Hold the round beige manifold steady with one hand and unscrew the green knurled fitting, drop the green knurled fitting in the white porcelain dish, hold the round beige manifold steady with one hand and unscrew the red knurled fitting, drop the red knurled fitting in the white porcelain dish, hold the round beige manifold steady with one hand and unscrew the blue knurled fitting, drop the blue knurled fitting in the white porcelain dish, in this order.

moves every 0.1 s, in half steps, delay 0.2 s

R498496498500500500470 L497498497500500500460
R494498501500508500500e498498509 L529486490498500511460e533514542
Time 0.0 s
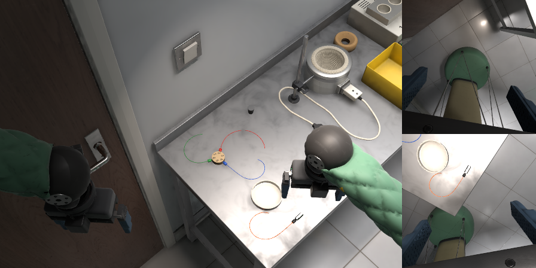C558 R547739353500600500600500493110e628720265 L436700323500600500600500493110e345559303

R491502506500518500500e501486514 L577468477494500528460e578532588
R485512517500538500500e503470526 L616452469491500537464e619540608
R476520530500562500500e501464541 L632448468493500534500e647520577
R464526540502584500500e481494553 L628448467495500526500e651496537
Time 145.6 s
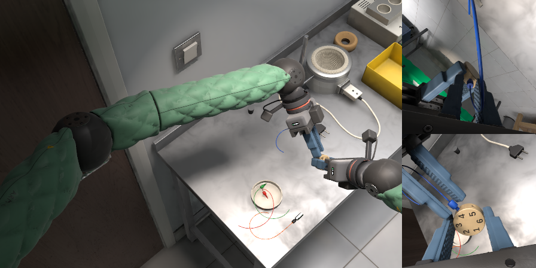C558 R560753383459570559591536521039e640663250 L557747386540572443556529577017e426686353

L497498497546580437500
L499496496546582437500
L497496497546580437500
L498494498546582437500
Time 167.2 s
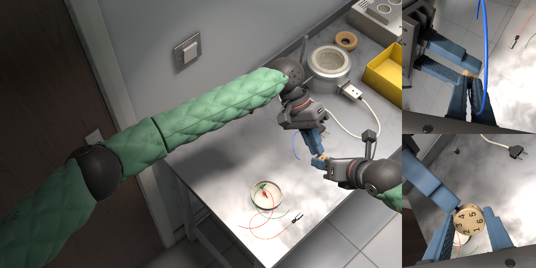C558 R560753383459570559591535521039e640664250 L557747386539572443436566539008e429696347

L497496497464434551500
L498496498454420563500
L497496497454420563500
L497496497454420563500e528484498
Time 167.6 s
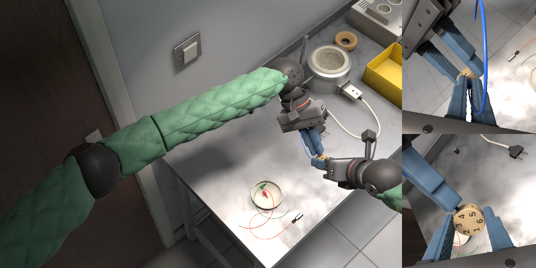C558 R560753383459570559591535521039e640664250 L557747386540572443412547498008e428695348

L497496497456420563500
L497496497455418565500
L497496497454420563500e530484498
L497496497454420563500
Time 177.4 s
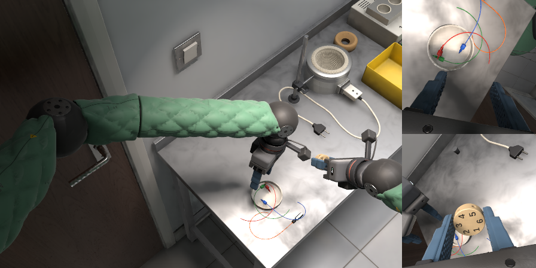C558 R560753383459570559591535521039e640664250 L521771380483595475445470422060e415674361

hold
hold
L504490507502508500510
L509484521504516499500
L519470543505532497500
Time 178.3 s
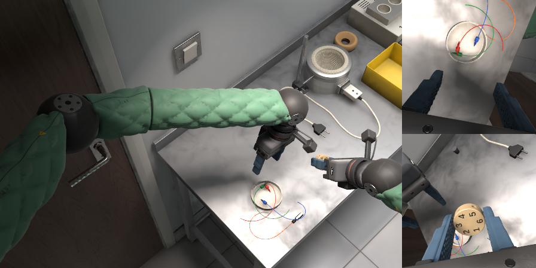C558 R559753384460571558591537518039e639664250 L527763393479597485422475443070e424667360

R440508517461550529500 L515424589506560491500
R431508523456562532500 L507424582504554491500
R428510526452568535500e459562568 L502426577504548491500
R423512525452574535500 L497428570505542493500
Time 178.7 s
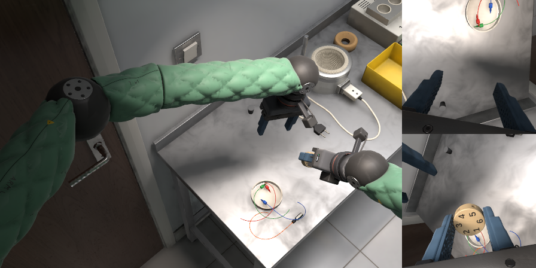C558 R549755388464577553582554479039e635673258 L532748412482598497403482481070e430657361

R420510527450580535500 L495430564503538493500
R418514526452584533500 L496446548501530494500
R414514529452590533500 L496460531501520496500
R416512530455592528500 L497478513500510498500
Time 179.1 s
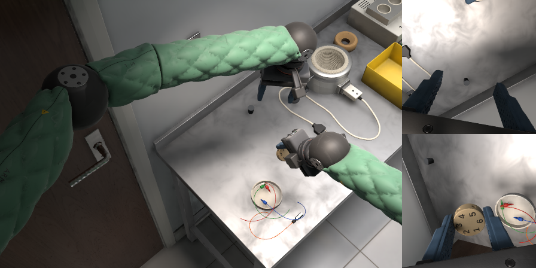C558 R533758394470585543538552424039e625687272 L532735426487599502401487508070e430651362

R416510530456594524500
R414514529458598521500
R414514529461598519500e402566576
R414514529463600516500 Le534508487
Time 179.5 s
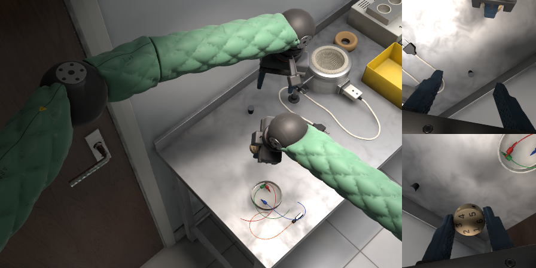C558 R516762401478592532471525408039e609702286 L532733428488599503402488512070e431650362

R416512530464602514500
R425518524469592507500
R437526520471576498500
R456540514474554491500
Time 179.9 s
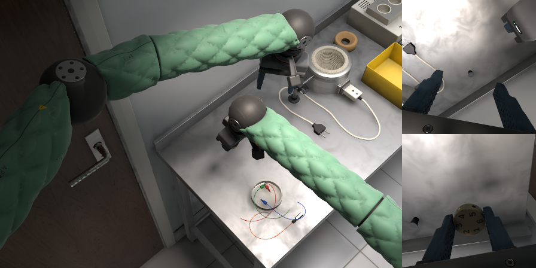C558 R500766408487597519415499447039e588714300 L532733428488599503402488512070e431649362

R473554508477532489500
R490568502485514489500
R496578499490506492500
R497578497492502493500
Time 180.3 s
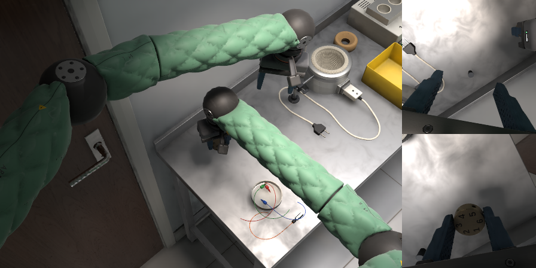C558 R494777410497600505404498472039e574719308 L532733428488599503402488512070e431649362

R500570498495500495500
R500556498497498497500
R498538498
R500522498500500500500
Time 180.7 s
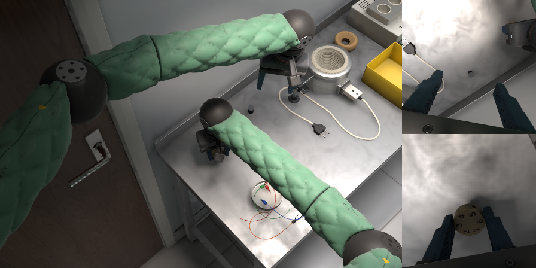C558 R493793410500600500404500472039e568722308 L532733428488599503402488512070e431649362

R500510498500500500515
R500502498
hold
hold
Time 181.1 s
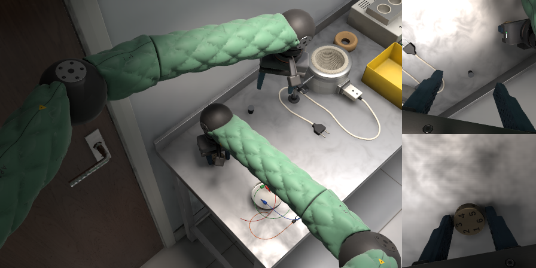C558 R494796410500600500404500472054e568723308 L532733428488599503402488512070e431649362

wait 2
R498492498
R498486498
R498466498e490498510
R498444498500500500526
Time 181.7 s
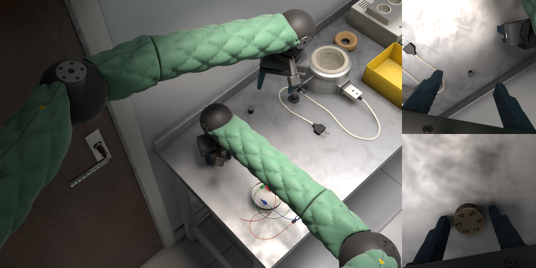C558 R494795410500600500404500472054e568723308 L532733428488599503402488512070e431649362

R498416498
R500396498
R498392498
R495402497
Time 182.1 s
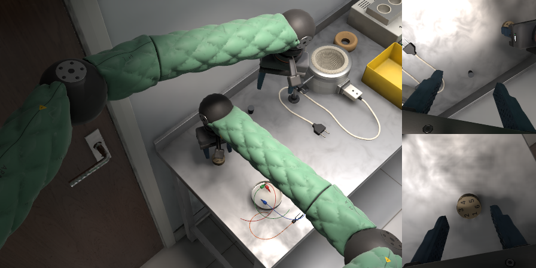C558 R494780410500600501404500472080e571719310 L532733428488599503402488512070e431649362

R498426498
R497454497
R498478498
R498490498
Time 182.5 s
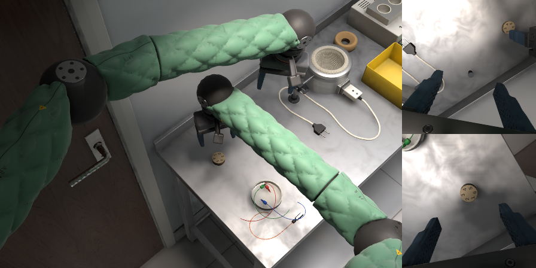C558 R494765410500600500404500472080e574714312 L532733428488599503402488512070e431649362

hold
hold
hold
hold
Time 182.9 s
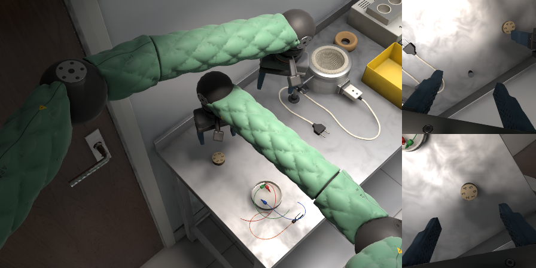C558 R494764410500600500404500472080e574714313 L532733428488599503402488512070e431649362

hold
hold
hold
hold
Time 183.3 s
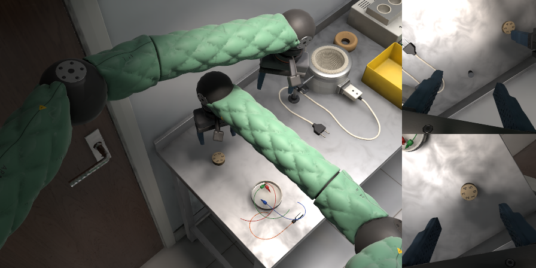C558 R494764410500600500404500472080e574714313 L532733428488599503402488512070e431649362

hold
hold
hold
hold
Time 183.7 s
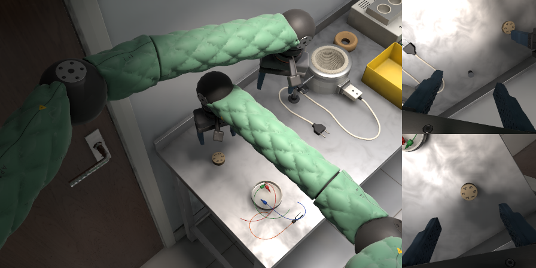C558 R494764410500600500404500472080e574714313 L532733428488599503402488512070e431649362

done
